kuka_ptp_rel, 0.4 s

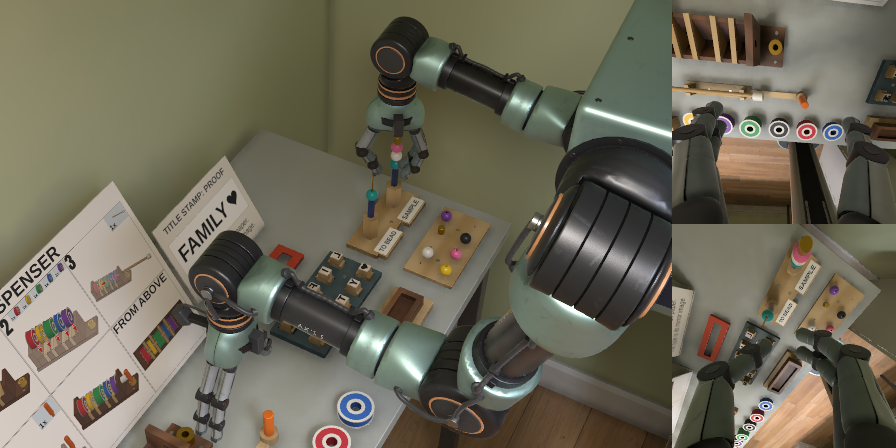R joints 11 11 89 11 -100 148, 481 -307 983, 0 0 -100, -85 -52 0, 26, tips 0 -22 146, 12 21 147, -12 21 147. L joints 13 -10 85 -9 -98 91, 487 175 970, 0 0 -100, 0 -100 0, 126, tips 0 75 145, 12 -74 147, -12 -74 147. Torso joints 945. Base. Camera 15 868 2127, 30 -63 -71, -89 -45 2

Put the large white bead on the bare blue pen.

R: PTP_REL {A1 -9.32, A2 -0.39, A3 -1.68, A4 -0.49, A5 11.16, A6 4.27}
R: GRIP(25.4)
L: PTP_REL {A1 0.23, A2 0.10, A3 -0.41, A4 0.12, A5 0.11, A6 0.06}
